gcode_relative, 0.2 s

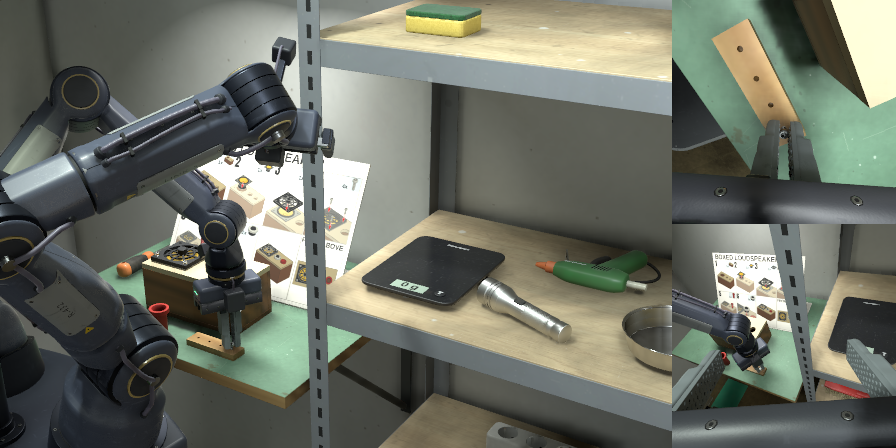R 298 -284 480, 72 48 -50, 51 -86 -9, 110. L 430 -21 30, 0 -1 -100, 90 -44 0, 8. Base. Camera -610 -1095 876, 72 57 -39, 62 -79 -2

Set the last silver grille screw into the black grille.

T2 G91 G1 X-0.1 Y-0.1 Z8.3 A-0.1 B-0.2 C0.3 S0.0
